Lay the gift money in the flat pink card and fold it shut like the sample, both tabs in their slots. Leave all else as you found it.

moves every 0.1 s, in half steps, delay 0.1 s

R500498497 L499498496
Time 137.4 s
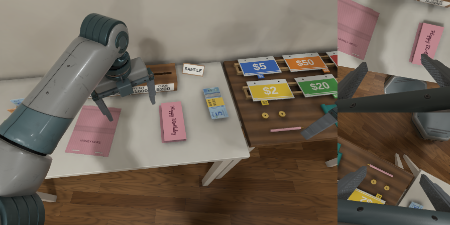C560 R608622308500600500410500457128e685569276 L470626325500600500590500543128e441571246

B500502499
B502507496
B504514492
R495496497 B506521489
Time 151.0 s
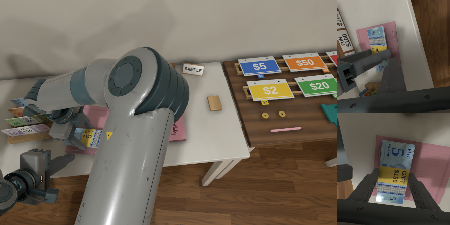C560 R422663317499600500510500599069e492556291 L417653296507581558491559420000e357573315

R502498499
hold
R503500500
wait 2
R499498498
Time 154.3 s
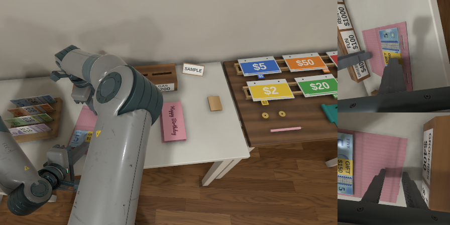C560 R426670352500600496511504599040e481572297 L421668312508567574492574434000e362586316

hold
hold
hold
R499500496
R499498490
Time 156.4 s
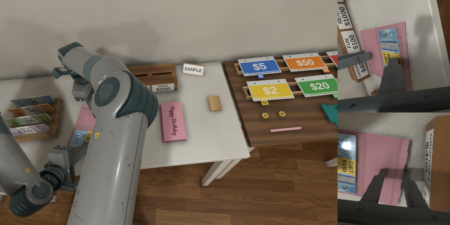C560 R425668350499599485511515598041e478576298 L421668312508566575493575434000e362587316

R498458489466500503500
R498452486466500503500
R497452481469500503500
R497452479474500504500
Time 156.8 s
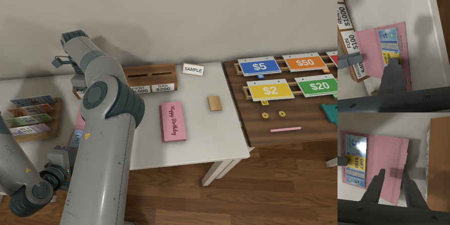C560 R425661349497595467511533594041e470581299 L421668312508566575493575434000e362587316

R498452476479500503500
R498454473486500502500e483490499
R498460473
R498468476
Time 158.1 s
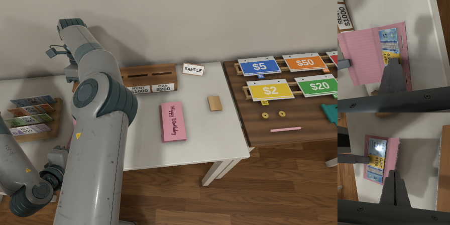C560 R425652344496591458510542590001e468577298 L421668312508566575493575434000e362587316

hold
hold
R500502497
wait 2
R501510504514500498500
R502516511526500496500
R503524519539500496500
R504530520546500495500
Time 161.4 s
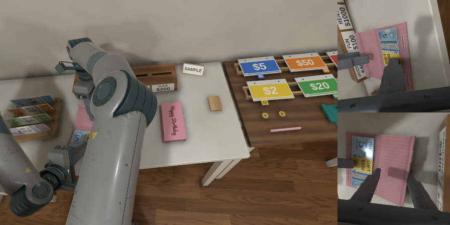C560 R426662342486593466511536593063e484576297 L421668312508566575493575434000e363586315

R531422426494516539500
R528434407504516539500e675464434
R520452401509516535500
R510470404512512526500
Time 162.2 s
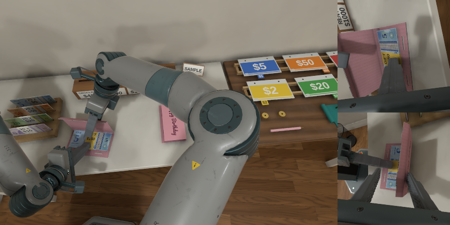C560 R431648316452584476511533594063e526568278 L421668312508566575493575434000e362586315

R494524434510500502500 L498510504
R493528446510500499500e518490484
R494524463507500499500 L498504504
R496514477 L498494501
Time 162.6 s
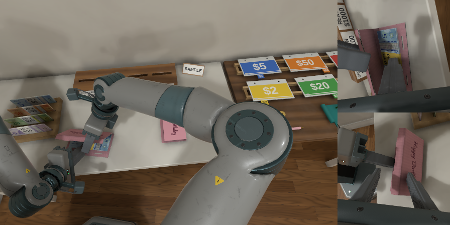C560 R431652306451585482511527596063e531566274 L421668312508566574492575434000e362586315

L496488483496500501500
L494484453493500501500e520484496
R498504494502500499500 L487478424484500500500e526462493
R497510487504500499500 L483476412476500502500e520448493
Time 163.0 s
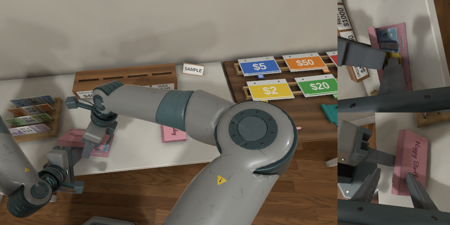C560 R430653304451585483511526596062e531566274 L421666308508569572492573432000e365583315

R497518481507500499500 L479472429467498505500e479446500
R496524480507500499500 L476472457459498504500e429446503
R497528481 L476472484454498505500
R496526483504500499500 L476470500451500505500e375464502
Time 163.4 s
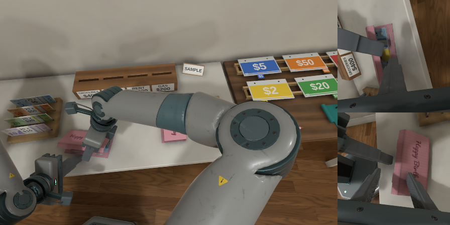C560 R430656302451586486511523597062e532566273 L418662298506581559491559420000e358574315

R497520487 L477470507450500503500e370478498
L478470511450500503540e381488494
L480472520450500503540
L482476528453500503540
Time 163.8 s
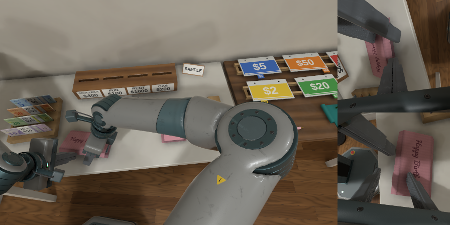C560 R430660300451586487511521597062e532566273 L414658299503594534490535407030e339571315

L485482541452500502540
L489490554452500502540
L491496563454500502540
L492500562462500501533
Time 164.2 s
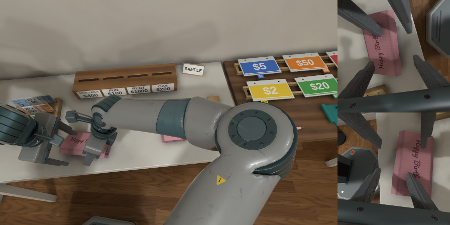C560 R430660300452587487511521597062e532566273 L412655307500600507489507401108e329573314

L495500546473500502500
L498500525
hold
hold
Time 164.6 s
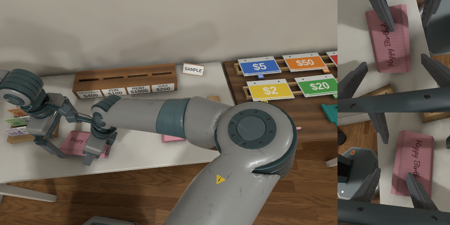C560 R430660300452587487511521597062e532566273 L411655314499600492489492401128e328576314

hold
L499504498
L497524497500502500500
L496546493
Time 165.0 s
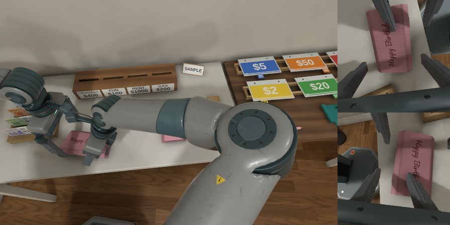C560 R430660300452586487511521597062e532566273 L411656314499600492489492401128e328577314

L496560493500502500500e504536505
L498562494502502499500e505534503
L498556501
L498550504
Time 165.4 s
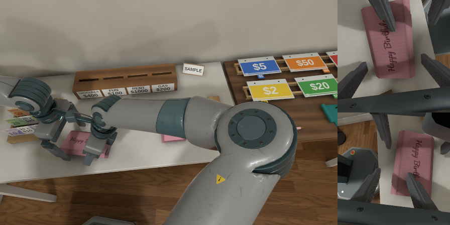C560 R430660300452586487511521597062e532567273 L411666314499600492488492401128e329582315

L500532506
hold
hold
L500504500500500500460
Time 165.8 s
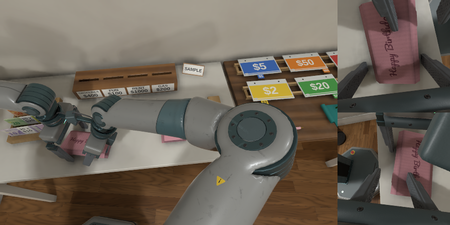C560 R430659300452587487511521597062e532567273 L411670314499600493488493401127e329584315

R499500498 L500504500498500501460
L500502497498500501469
hold
hold
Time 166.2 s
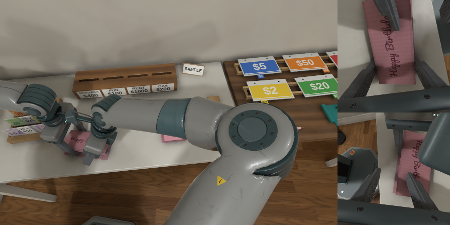C560 R430659300452587487512521597062e532566273 L411670315499600494488494401083e329584315

hold
L499500493494502500495
hold
hold
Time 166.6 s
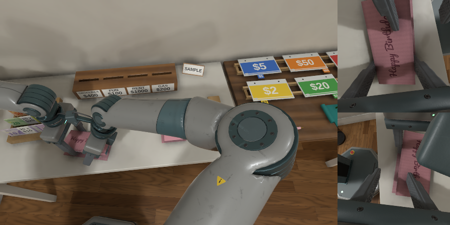C560 R430659300452587488512520597062e532566273 L411670315499600494488494401082e329584315

L500500494497500500500
hold
hold
hold
R499510496 L500500494496500501510
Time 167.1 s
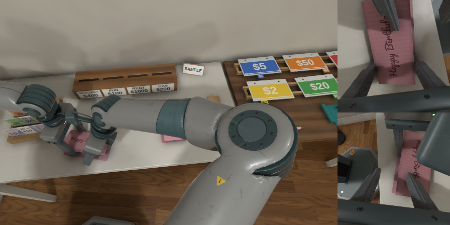C560 R430659300452587487512521597062e532566273 L411670315499600494487494401082e329584315

R499520496 L500500494497500500507
R499524496 L500500494500500500500
R499522498 L502502499503500497500
L500502497502500499500
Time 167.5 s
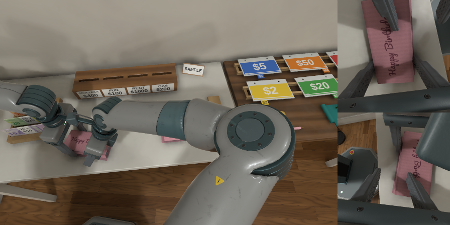C560 R430662300451587487511521597062e532568274 L411671315499600495487495401090e329584315

R499508498
hold
hold
L500500497500500500490
hold
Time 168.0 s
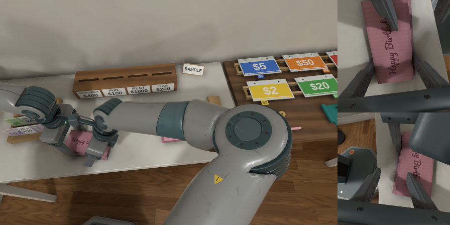C560 R430663300452587487512521597062e531569274 L411671315499600496487496401090e329584315

hold
L500500494497500500500
R499504498
R499510498 L500498494497500500495
R499514498
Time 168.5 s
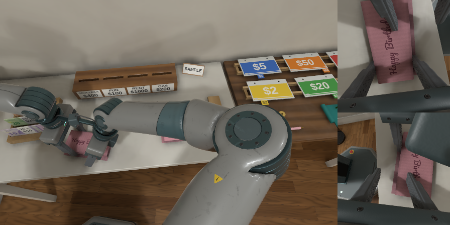C560 R430663300452587487512521597061e531569274 L411671315499600497488497401083e329584315

R499518498
R497518497
hold
hold
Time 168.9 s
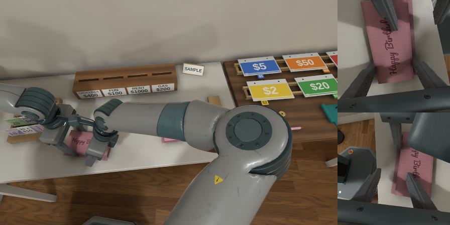C560 R430663300451587488512520597060e532569274 L411671315499600497488497401083e329584315

R497494497 L502498496497500500521
R499470496e499484498 L500496497
R505436496 L499494496
R511406498 L499488498
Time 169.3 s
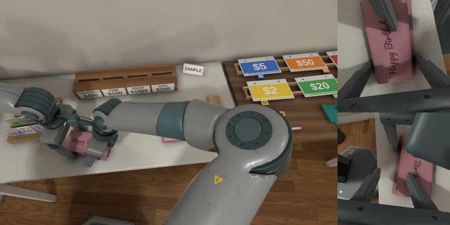C560 R430660300452587487512521597062e532566273 L411671315499600496488496401104e329584315

R525394495 L499462496
R533394493 L496430493
R535410491 L487400482
R529430491 L474386470
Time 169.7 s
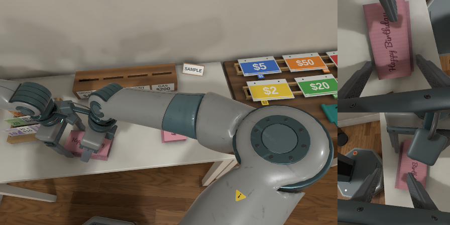C560 R435644299451587487512521597062e537559266 L411662314499600496488496401104e327579314

R519456494 L469394461
L466414461e467446483
Re499494498 L475446471
L487472485
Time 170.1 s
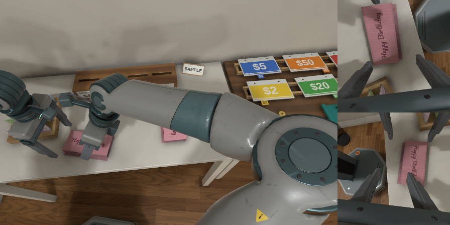C560 R437638299451586487511521597062e539557263 L406647308500600496488496401104e322569312

hold
hold
hold
hold
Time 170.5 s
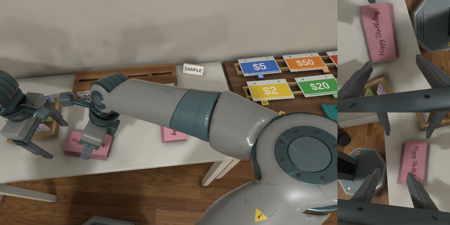C560 R437638299451586487511521597062e539557263 L405646308499600496488496401104e321569311

hold
hold
R497498497
hold
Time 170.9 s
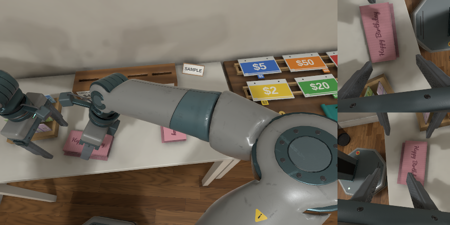C560 R437638299452586487511521597062e539556263 L405646308499600496488496401104e321569311

hold
hold
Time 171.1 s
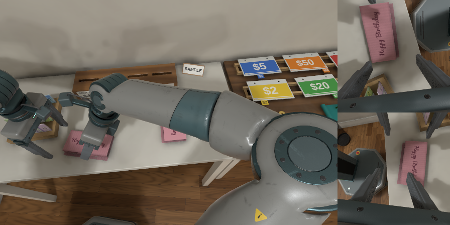C560 R437638299452586487511521597062e539556264 L405646308499600496488496401104e321569311

R499498498
done
